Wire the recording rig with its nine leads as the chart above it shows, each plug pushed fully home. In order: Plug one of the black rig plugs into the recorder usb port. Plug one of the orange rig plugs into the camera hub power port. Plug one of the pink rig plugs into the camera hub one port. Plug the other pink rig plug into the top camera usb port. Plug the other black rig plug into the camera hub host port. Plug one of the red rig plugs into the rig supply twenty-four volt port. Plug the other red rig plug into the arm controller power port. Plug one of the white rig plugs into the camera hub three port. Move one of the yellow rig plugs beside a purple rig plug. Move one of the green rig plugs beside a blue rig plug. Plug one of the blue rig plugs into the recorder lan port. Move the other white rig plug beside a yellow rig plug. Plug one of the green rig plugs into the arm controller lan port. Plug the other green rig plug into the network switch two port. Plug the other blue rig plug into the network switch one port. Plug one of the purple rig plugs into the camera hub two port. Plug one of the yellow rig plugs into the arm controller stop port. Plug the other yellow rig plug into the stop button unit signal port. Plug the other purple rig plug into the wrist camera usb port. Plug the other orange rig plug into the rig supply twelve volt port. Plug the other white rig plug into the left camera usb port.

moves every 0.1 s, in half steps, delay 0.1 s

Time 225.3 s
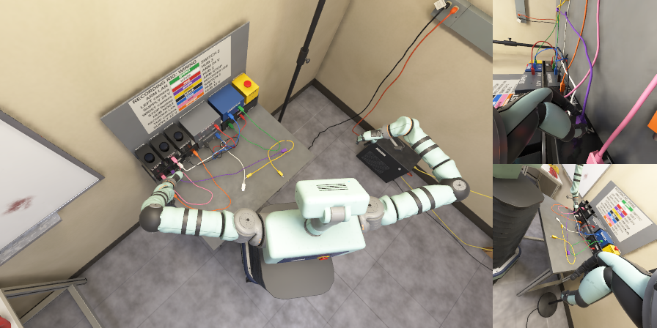C568 R649762387500600500401500516013t512521605i513557605m505536562e696707318 L425811361459579546427502431005t513474604i515450606m506462553e435712290

L494496504e500502508
Le500502504
L494498504
hold
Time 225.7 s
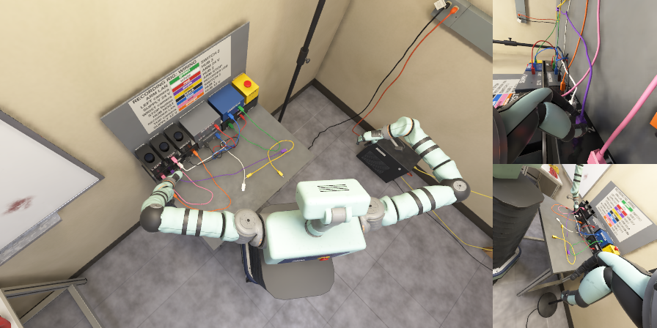C568 R649762387499600500401499516013t512521605i513557605m505536562e696708318 L425811361459579546427502431005t514474604i513451605m506462553e434713291

hold
L498498498
L502498494
L504496492
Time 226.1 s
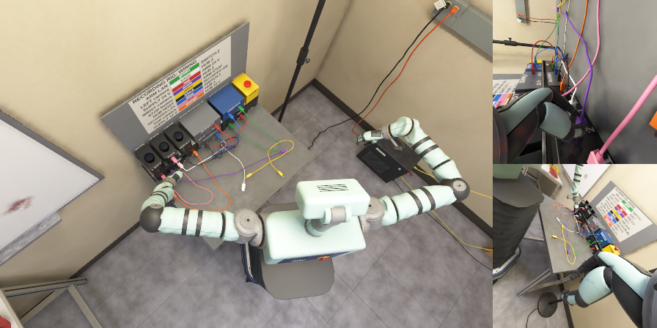C568 R649762387500600500401500516013t512521605i513557605m505536562e696708318 L425811361459579546427502431005t513474604i514451606m506462553e434713290

L506496490
hold
hold
L502496498
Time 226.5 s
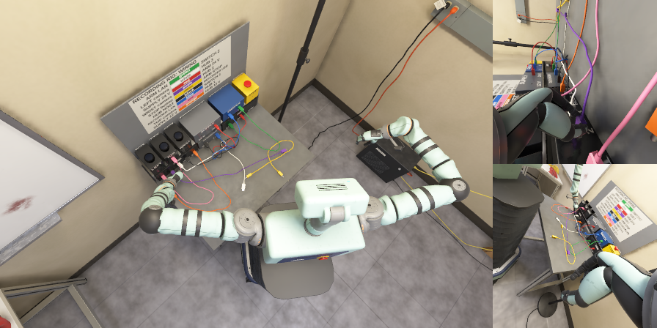C568 R649762387500600500401500516013t512521605i513557605m505536562e696708318 L425811360459579546427502431005t513474604i513451606m506462553e434713289

hold
hold
L500498500500498500500
L498498502500494502500e498506496
L496498506
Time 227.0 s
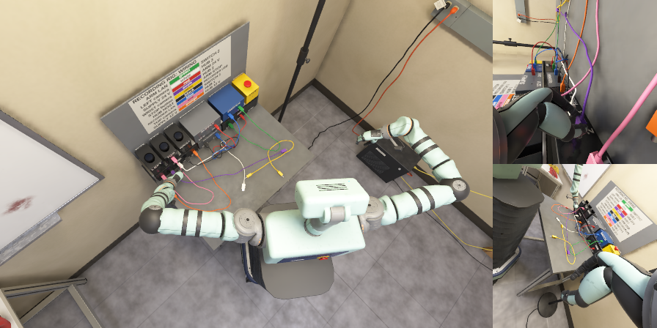C568 R649762387500600500401500516013t512521605i513557605m505536562e696708318 L425811360458579545428502431005t513474604i513451606m506462553e434713289

L494498506
L494496506500498500500
L494498506
L496498504
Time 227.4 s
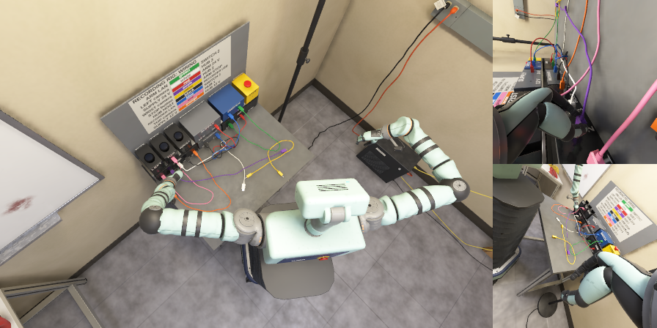C568 R649762387500600500401500516013t512521605i513557605m505536562e696708318 L424811361457579544430501429005t513474604i513451605m506462553e434713289

hold
hold
L492498502t501478492i504522490
L488498504t503467484i507532481
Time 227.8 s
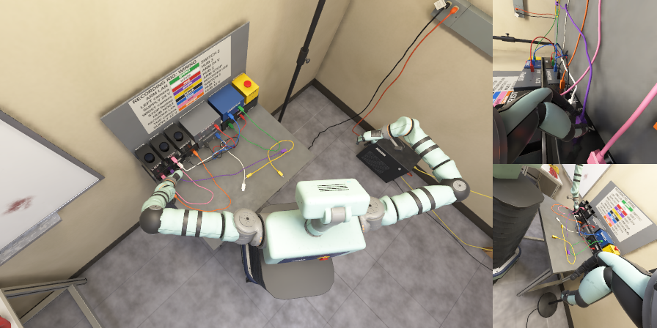C568 R649762387500600500401500516013t512521605i513557605m505536562e696708318 L424811362456579544430501429005t514475604i513451605m506462553e434714289

L486500506t504464481i508535478
L482500506t504464480i508535477
L480500506
L480502508i508536477
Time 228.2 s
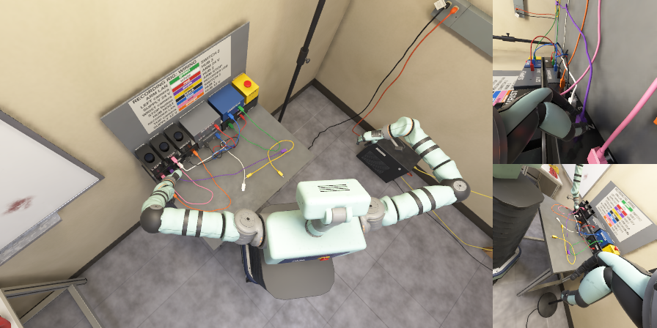C568 R650762387499600500401499516013t512521605i513557605m505536562e696708318 L423811362457579544430501429004t515473604i513451606m506462553e434714290

hold
L488504506
L496500502
L502498498
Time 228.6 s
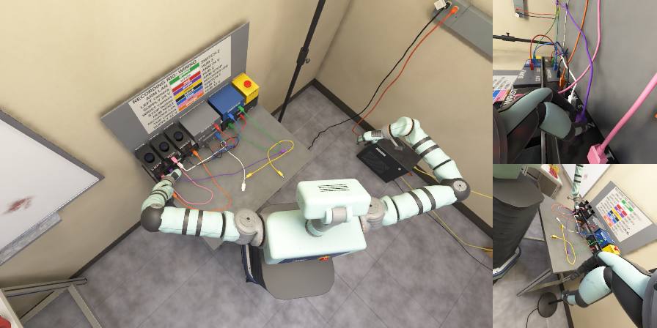C568 R649762387499600500401499516013t512521605i513557605m505536562e696708318 L423811363457579544429501429004t516473604i514450606m506462553e434714291

Lt503464480i508537476
L500498498500500500500
hold
hold
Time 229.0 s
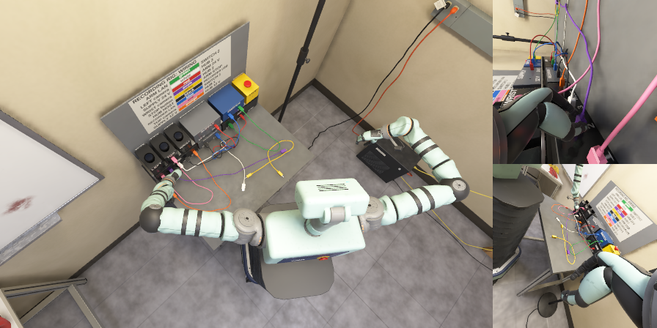C568 R649762387500600500401500516013t512521605i513557605m505536562e696708318 L423811363457579544430501429004t514473604i513450606m506462553e434714290

Rt501501500i500499500 Lt504464481i508536477
Rt501506499i501495499m500500499 Lt502472488i506528485m500500502
Rt500502500i500498500m500501500 Lt500490497i502509496m500502504
Rt501506499i501494499m500500499 Lt499504500i500494500m499501508
Rt500499500i499501500m500500501 Lt499505500i500492500
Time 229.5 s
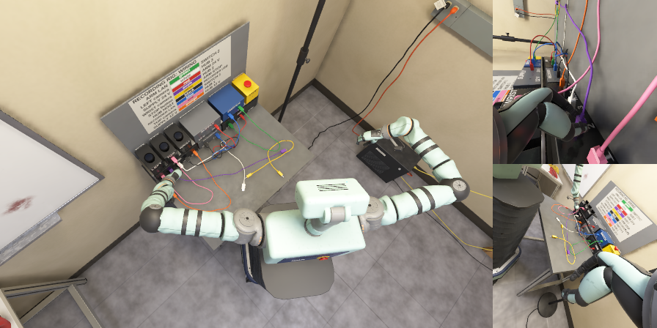C568 R649762387500600500401500516008t513525604i513554605m505537562e696708318 L423811362457579544430501429005t514474604i513449605m506464556e434714290

Lt499505500i499493500
Lm500500502
Li499499500
Lm500500501
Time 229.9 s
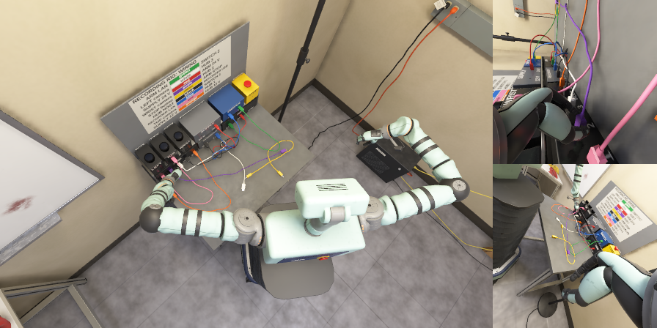C568 R649762387500600500401500516009t513524604i513555605m505537563e696708318 L423811363457579544430501429013t513479604i513442605m505464562e434714290

Lt500499500i500501500
Re498492500
hold
Re496488502
hold
